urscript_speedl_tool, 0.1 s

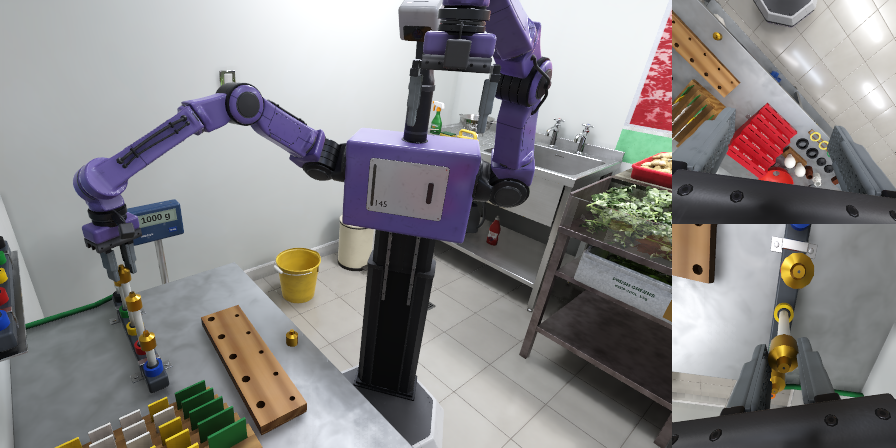R -448 499 735, 1 100 0, -54 0 -84, 29. L 176 123 623, 0 100 0, 96 0 -28, 94. Base. Camera 704, 2 44 90, 100 -4 0

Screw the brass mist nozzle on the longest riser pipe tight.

speedl(in_tool([0.000, 0.000, 0.000, 0.00, 0.01, 2.01]), a=5) # right
rq_move(203) # right
speedl(in_tool([0.000, 0.000, 0.000, 0.00, 0.00, 0.00]), a=5) # left
rq_move(0) # left
set_base([0.000, 0.000, 0.00])
